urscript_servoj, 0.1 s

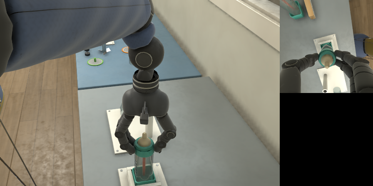R joints 133 49 -128 126 -73 20 -2, 614 -302 152, 0 -1 -100, -96 29 0, 45, tips 0 -34 176, 15 33 178, -15 34 178. Torso joints 584. Camera 494 -882 699, 15 82 -55, 98 -18 0
servoj([2.3222, 0.8543, -2.2256, 2.1950, -1.2680, 0.3432, -0.0408])
rq_move(180)
set_thumb([0.000, -0.034, 0.176])
set_index([0.015, 0.033, 0.178])
set_middle([-0.015, 0.034, 0.178])
set_torso([0.584])

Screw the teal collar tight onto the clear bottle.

servoj([2.3105, 0.8612, -2.2083, 2.1984, -1.2814, 0.3358, 0.3704])
rq_move(204)
set_thumb([0.000, -0.017, 0.171])
set_index([0.015, 0.019, 0.175])
set_middle([-0.015, 0.020, 0.175])
set_torso([0.585])
